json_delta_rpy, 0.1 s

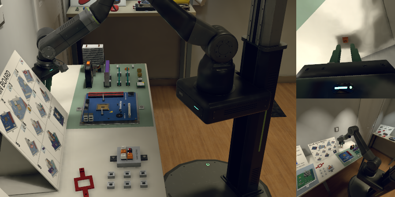R 693 -236 45, 13 -15 -98, 75 66 0, 26. Base. Camera 829 1122 705, -35 -81 -47, -92 39 0

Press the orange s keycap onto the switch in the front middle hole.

{"arm": {"position": {"x": 0.8, "y": -0.4, "z": -3.9}, "rotation": {"roll": 0.0, "pitch": 0.0, "yaw": -0.2}}}
